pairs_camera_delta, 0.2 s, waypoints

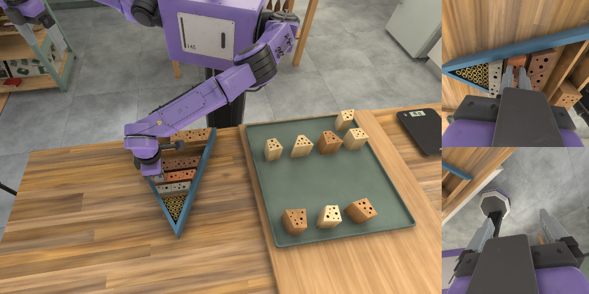R -522 -313 740, 0 56 83, -96 -24 17, 94. L -195 92 780, 0 56 83, -15 -82 55, 13. Base. Camera 787, 0 -56 -83

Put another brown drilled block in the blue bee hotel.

R: position x=+0 y=+0 z=+0 | L: position x=+10 y=-13 z=-23 grip=+40 | base forward=+0 left=+0 turn_left=+0.0
